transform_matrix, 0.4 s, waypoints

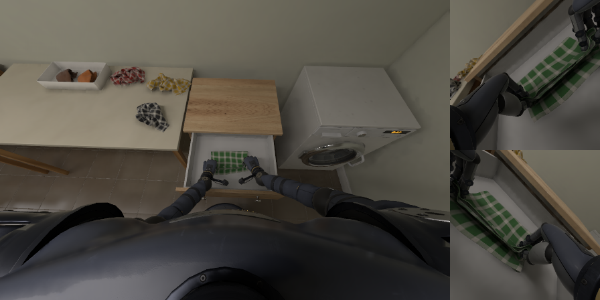R 444 -133 709, 22 6 -97, 93 28 23, 0, tips 17 41 125, 27 51 126, 4 50 126, -13 47 122, -28 49 109. L 424 66 709, 22 -3 -98, -97 12 -22, 0, tips 17 -41 124, 21 -52 126, 3 -47 125, -12 -47 122, -28 -49 110. Base. Head 0 64. Camera 112 0 1605, 44 0 -90, 0 -100 0
right matrix: -0.288 0.932 0.220 0.444 0.958 0.282 0.058 -0.133 -0.008 0.228 -0.974 0.709; gripper: 0.000; thumb: 0.017 0.041 0.125; index: 0.027 0.051 0.126; middle: 0.004 0.050 0.126; ring: -0.013 0.047 0.122; little: -0.028 0.049 0.109
left matrix: -0.121 -0.968 0.220 0.424 -0.993 0.117 -0.030 0.066 0.004 -0.222 -0.975 0.709; gripper: 0.000; thumb: 0.017 -0.041 0.124; index: 0.021 -0.052 0.126; middle: 0.003 -0.047 0.125; ring: -0.012 -0.047 0.122; little: -0.028 -0.049 0.110
base: 0.000 0.000 0.000
head: -0.001 1.119

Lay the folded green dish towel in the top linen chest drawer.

right matrix: -0.288 0.932 0.220 0.444 0.957 0.283 0.057 -0.133 -0.010 0.227 -0.974 0.709; gripper: 0.023; thumb: 0.015 0.025 0.125; index: 0.022 0.067 0.126; middle: 0.004 0.067 0.125; ring: -0.013 0.067 0.123; little: -0.028 0.070 0.110
left matrix: -0.121 -0.968 0.219 0.424 -0.993 0.117 -0.029 0.067 0.002 -0.221 -0.975 0.708; gripper: 0.022; thumb: 0.015 -0.025 0.124; index: 0.021 -0.069 0.126; middle: 0.004 -0.069 0.126; ring: -0.013 -0.067 0.122; little: -0.028 -0.069 0.110
head: -0.001 1.116
